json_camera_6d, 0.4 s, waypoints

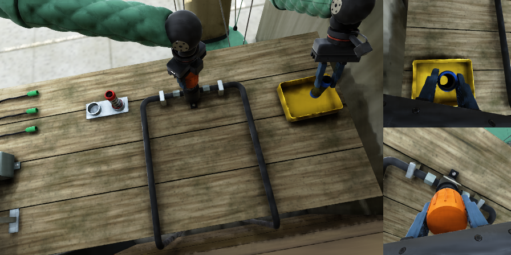R -7 -152 772, 6 32 95, 63 -75 21, 52. L 382 -128 728, 3 77 64, -100 -2 8, 31. Camera 809, -6 -32 -95
{"right": {"position": [-0.007, -0.152, 0.772], "rotation": [-0.774, -0.585, 0.244, 0.631, -0.746, 0.212], "gripper": 0.052}, "left": {"position": [0.382, -0.128, 0.728], "rotation": [-0.074, 0.637, -0.767, -0.997, -0.024, 0.077], "gripper": 0.031}}

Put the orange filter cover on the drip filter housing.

{"right": {"position": [-0.008, -0.149, 0.777], "rotation": [-0.773, -0.586, 0.244, 0.632, -0.745, 0.212], "gripper": 0.040}, "left": {"position": [0.382, -0.128, 0.728], "rotation": [-0.075, 0.637, -0.767, -0.997, -0.024, 0.078], "gripper": 0.020}}
